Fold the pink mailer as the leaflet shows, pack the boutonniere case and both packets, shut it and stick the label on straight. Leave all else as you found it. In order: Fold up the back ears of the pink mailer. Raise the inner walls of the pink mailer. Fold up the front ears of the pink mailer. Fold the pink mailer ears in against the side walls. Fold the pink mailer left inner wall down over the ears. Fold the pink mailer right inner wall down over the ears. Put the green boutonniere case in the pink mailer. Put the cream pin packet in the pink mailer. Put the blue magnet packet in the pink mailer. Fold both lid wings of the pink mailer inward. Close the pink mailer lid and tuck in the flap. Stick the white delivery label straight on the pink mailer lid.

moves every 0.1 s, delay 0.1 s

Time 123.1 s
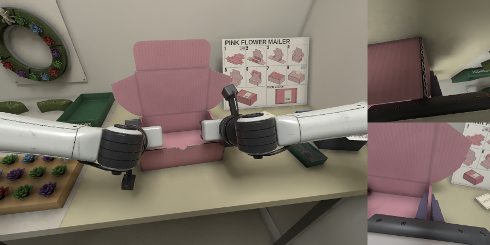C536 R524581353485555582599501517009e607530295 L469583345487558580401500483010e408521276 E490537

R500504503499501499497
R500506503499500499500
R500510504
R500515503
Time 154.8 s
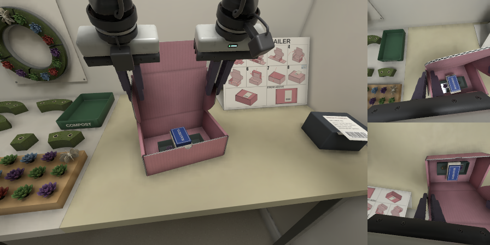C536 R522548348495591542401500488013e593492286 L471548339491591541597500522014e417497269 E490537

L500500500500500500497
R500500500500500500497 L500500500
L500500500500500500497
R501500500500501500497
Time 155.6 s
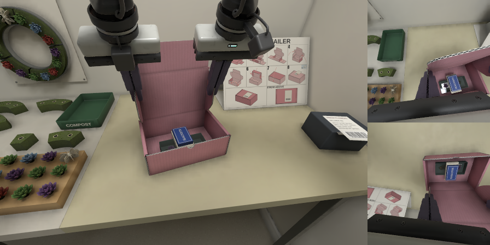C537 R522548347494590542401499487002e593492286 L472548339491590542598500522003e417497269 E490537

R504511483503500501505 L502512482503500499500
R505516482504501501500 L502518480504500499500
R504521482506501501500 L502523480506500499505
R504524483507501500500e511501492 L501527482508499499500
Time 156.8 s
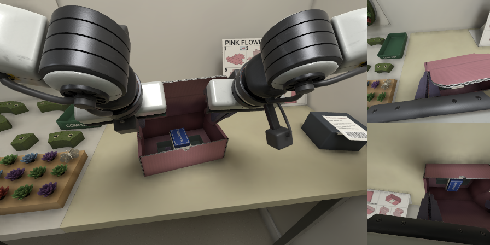C536 R524561334488576564401496486004e605494279 L474560326487575564598497522005e411495264 E490537

hold
hold
R500501501500500500500
hold
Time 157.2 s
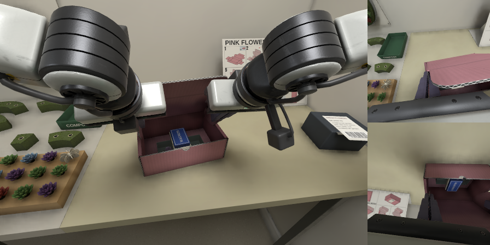C536 R524560334486575564401496484003e606495279 L474560326487575564598497522005e411495264 E490537

R500501501500501500505
hold
R500500501500501499521
hold
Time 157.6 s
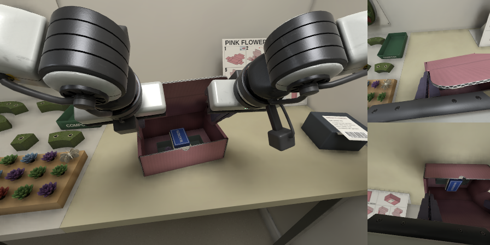C536 R524560334486575564401495484003e606495279 L474560326487576564598497522004e411495264 E490537

hold
hold
R500501501
L501505500498501499505
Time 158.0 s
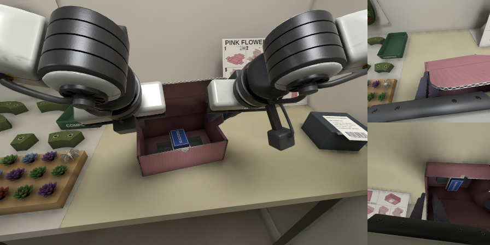C536 R524560334487575564401496484024e606495279 L474560326488576564597497522004e411495264 E490537

L501504500499501499500
R502491492498501499500
R505476480498502499531
R508473478493501508500
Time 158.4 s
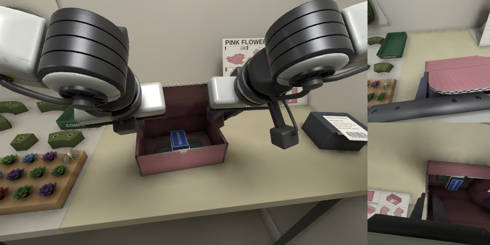C537 R525559332488576564401496485024e606494278 L474560325488576564598497522003e411495264 E490537

R512482485483501520500
R516488492477501528500
R515489493475501530500
R512490495475501530500
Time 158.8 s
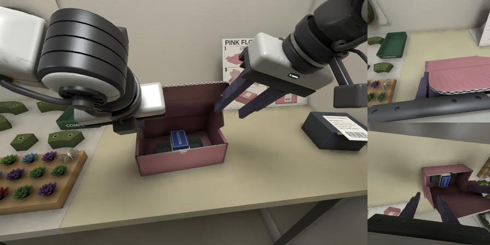C536 R530550325469583547405469491055e621504270 L474560325488576564598497521003e410495264 E490537

R509492498474501529500e520534488
R505496504473500528500e511525495
R501501510473500528500e504518502
R498505515472500527500e497513512
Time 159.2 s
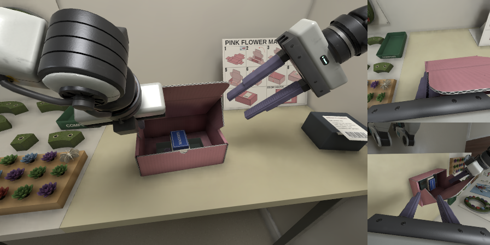C536 R534546325430570512431429516055e631520265 L474560326488576564598497521003e410495264 E490537

R495506519472499526500
R493508520472497526500
R493508519471496525500
R493508519470495524500
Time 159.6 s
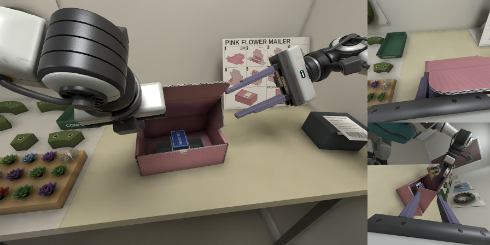C536 R532549333408537485461421548055e627526274 L474560325488576564598497521003e410495264 E490537

R494507520470495524500 L500502500499500499505
R496505516478497518500
R499502508491499509500
hold
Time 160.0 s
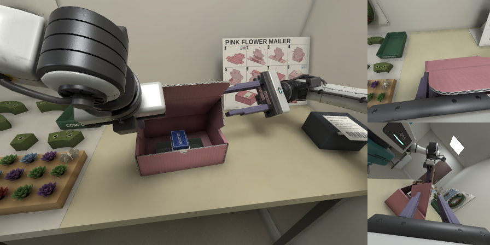C537 R530552340404501472478435573055e616535288 L474560325488576564598497521003e410495264 E490537

hold
hold
hold
R495501491500504500500
R490502484501507500500
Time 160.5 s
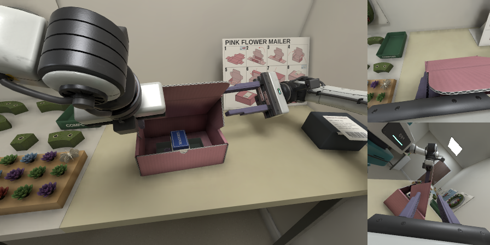C536 R530552340404500473479435573055e615536289 L474560325488576564598497521003e410495264 E490537

R487502486
R483501492500502500491
R480500495500500500500
R479500496500500500477
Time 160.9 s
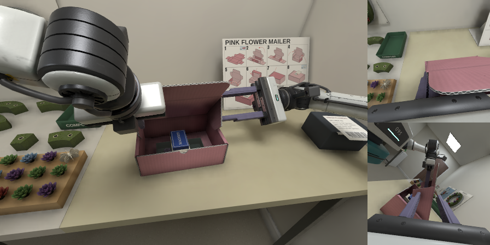C536 R523553335402500479484434573055e621536283 L474560325488576564598497521003e410495264 E490537

R479499497e495496505
R481497499500500500480
R487497501
R492499501500499500481
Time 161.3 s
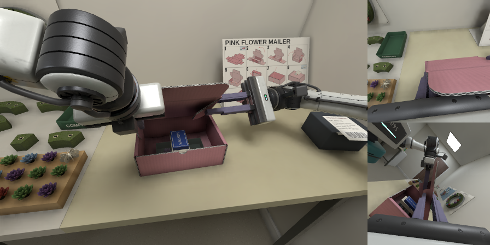C536 R516552334402500478484434573018e619535285 L474561325489576564598496522003e410495264 E490537

R496498502
R498500500 L501501501
R498500500
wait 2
L502501500499500500521
